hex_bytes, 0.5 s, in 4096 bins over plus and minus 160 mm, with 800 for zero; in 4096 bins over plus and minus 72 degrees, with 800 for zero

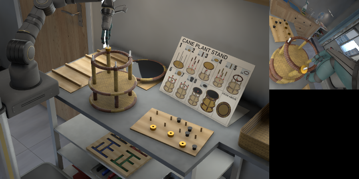R -125 718 1579, -2 100 1, -21 1 -98, 42, tips 13 12 104, 18 66 106, 3 66 105. Base. Camera 1005, 0 53 84, 100 -1 0

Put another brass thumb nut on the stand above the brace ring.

6387396EF8AF6745677CD800800800800800800800800800800800800
